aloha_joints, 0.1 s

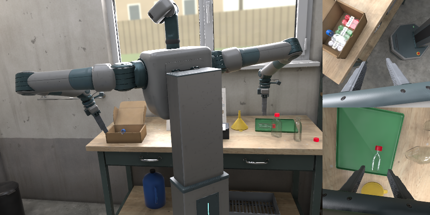R joints 67 107 -98 94 96 -59 118, 258 -765 117, 0 1 -100, -73 68 0, 68. L joints 92 64 -112 121 92 -55 -34, 484 264 162, 1 -34 -94, -100 -3 0, 60. Torso joints 879. Base. Camera -1075 592 690, 88 -40 -26, -43 -90 -8
[1.612, 1.114, -1.955, 2.119, 1.605, -0.965, -0.600, 0.47, 1.171, 1.863, -1.718, 1.636, 1.672, -1.032, 2.051, 0.53, 0.879, 0.000, 0.000, 0.000]

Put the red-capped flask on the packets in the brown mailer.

[1.612, 1.114, -1.956, 2.119, 1.606, -0.966, -0.601, 0.47, 1.161, 1.853, -1.758, 1.617, 1.675, -0.982, 2.059, 0.53, 0.880, 0.000, 0.000, 0.000]
